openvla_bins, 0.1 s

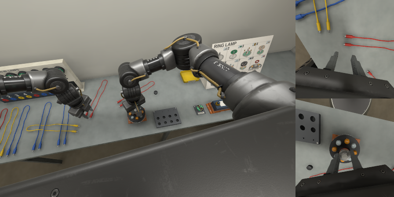R -71 68 721, 0 50 87, -82 49 -29, 33. L -342 85 716, 0 50 86, 32 -82 48, 41. Base. Head -15 60. Camera 1543, 0 -50 -87

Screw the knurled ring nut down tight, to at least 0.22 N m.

128 128 128 128 126 124 102 128 128 128 128 128 128 94 128 128 128 128 128
